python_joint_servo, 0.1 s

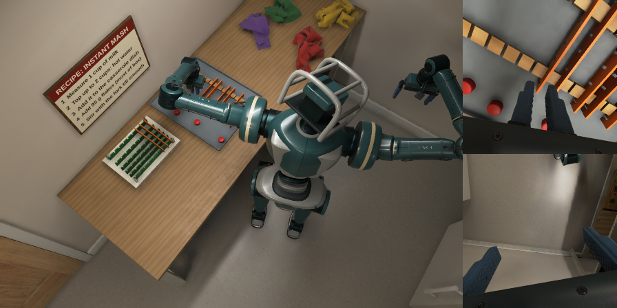R joints 6 115 17 117 124 -98 32, 313 -365 1161, 0 0 -100, 0 100 0, 110. L joints 25 106 -54 101 -79 61 -6, 290 564 893, -1 0 -100, -5 -100 0, 17. Torso joints 401. Base. Camera -610 72 2379, 38 14 -91, 27 -96 -3
right.servo_j([0.113, 2.015, 0.301, 2.041, 2.160, -1.711, 0.556])
right.gripper.move(0.110)
left.servo_j([0.438, 1.853, -0.942, 1.756, -1.381, 1.064, -0.103])
left.gripper.move(0.017)
torso.move(0.401)
base.move(0.000, 0.000, 0.000)

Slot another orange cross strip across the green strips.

left.servo_j([0.432, 1.717, -0.811, 1.722, -1.488, 1.190, -0.160])
